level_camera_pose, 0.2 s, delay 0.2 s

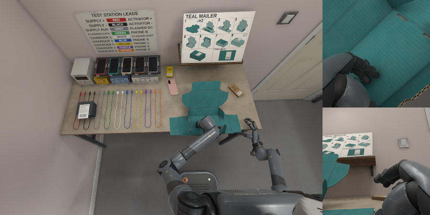R 560 1096 326, -61 35 71, 31 -72 62, 96, tips 17 -13 122, 29 102 125, 6 107 124, -18 107 121. L 257 1081 288, -2 89 -45, -5 -45 -89, 86, tips 16 7 123, 28 -94 125, 6 -96 125, -17 -93 121. Base. Camera 1940, -3 91 41, 100 3 0
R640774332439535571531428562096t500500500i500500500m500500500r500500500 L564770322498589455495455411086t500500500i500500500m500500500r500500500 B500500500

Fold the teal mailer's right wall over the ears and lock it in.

R636756334439536571531428562096t500499500i501504498 L564771322498589454496454411080t500493501i500498500m500499500
